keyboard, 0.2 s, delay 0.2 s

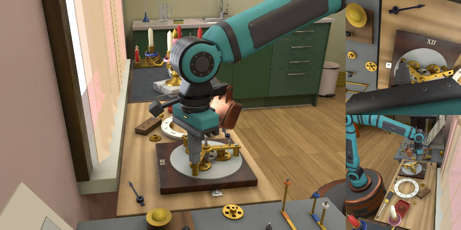R 40 345 563, 1 100 0, -51 0 86, 0. Camera 417, -1 39 92, 100 3 0

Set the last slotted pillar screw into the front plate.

> a11 r5 w33 q11 z19
